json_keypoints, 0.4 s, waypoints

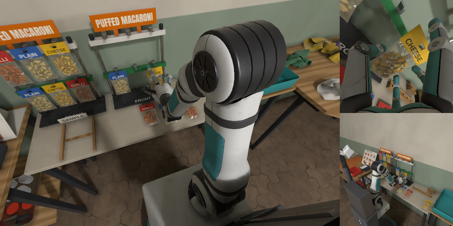R 610 17 146, 98 -4 -20, -3 -100 6, 82, tips 0 -50 146, 98 -32 140, 30 39 147, -29 39 146, -97 -32 141. Base. Camera 12 162 680, 58 -20 -79, -33 -94 0
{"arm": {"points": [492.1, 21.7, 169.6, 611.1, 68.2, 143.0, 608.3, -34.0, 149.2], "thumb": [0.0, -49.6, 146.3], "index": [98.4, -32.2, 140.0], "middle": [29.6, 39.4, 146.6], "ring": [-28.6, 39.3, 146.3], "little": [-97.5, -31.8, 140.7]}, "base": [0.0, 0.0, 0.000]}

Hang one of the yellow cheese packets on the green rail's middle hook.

{"arm": {"points": [506.5, 51.0, 145.0, 626.9, 93.9, 143.7, 626.1, 6.1, 144.1], "thumb": [0.0, -46.1, 145.7], "index": [98.8, -32.1, 139.8], "middle": [28.3, 36.5, 146.3], "ring": [-27.0, 36.1, 145.9]}, "base": [-0.1, 0.1, 0.000]}
